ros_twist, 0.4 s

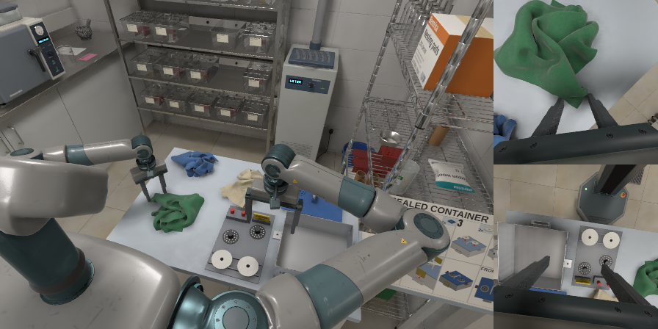R 468 -231 192, 0 0 -100, 0 100 0, 128. L 605 279 13, 0 -1 -100, -76 65 -1, 60. Base. Camera -52 -285 912, 71 19 -68, 27 -96 2

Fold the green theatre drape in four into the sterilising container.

right_twist: {linear: {x: -0.001, y: 0.000, z: 0.000}, angular: {x: 0.00, y: 0.00, z: 0.00}}
right_gripper: {position: 0.128}
left_twist: {linear: {x: -0.002, y: 0.001, z: -0.009}, angular: {x: 0.01, y: 0.01, z: 0.00}}
left_gripper: {position: 0.060}
cmd_vel: {linear: {x: 0.000, y: 0.000}, angular: {z: 0.000}}
